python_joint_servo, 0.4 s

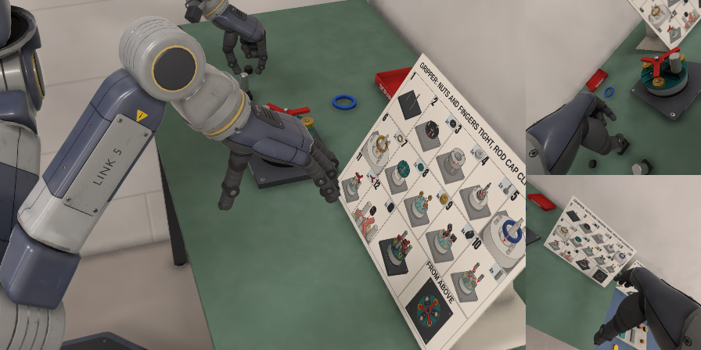R joints 90 71 -50 118 77 -98 15, 375 -379 327, 0 0 -100, 100 0 0, 96, tips 15 -12 123, 21 106 124, 4 106 125, -13 107 122, -28 104 102. L joints 72 64 -96 100 54 -52 15, 506 256 106, 2 -1 -100, -95 32 -2, 16, tips 15 -26 124, 15 -69 126, 6 -44 74, -10 -40 66, -21 -39 60. Torso joints 657. Base. Camera 199 -973 865, 20 74 -64, 96 -28 -2
right.servo_j([1.572, 1.237, -0.869, 2.059, 1.348, -1.719, 0.260])
right.gripper.move(0.096)
right.move_thumb(0.015, -0.012, 0.123)
right.move_index(0.021, 0.106, 0.124)
right.move_middle(0.004, 0.106, 0.125)
right.move_ring(-0.013, 0.107, 0.122)
right.move_little(-0.028, 0.104, 0.102)
left.servo_j([1.251, 1.115, -1.676, 1.744, 0.946, -0.900, 0.257])
left.gripper.move(0.016)
left.move_thumb(0.015, -0.026, 0.124)
left.move_index(0.015, -0.069, 0.126)
left.move_middle(0.006, -0.044, 0.074)
left.move_ring(-0.010, -0.040, 0.066)
left.move_little(-0.021, -0.039, 0.060)
torso.move(0.657)
base.move(0.000, 0.000, 0.000)

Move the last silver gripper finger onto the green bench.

left.servo_j([0.927, 1.008, -1.579, 1.897, 0.498, -1.323, 0.940])
left.move_little(-0.021, -0.039, 0.059)
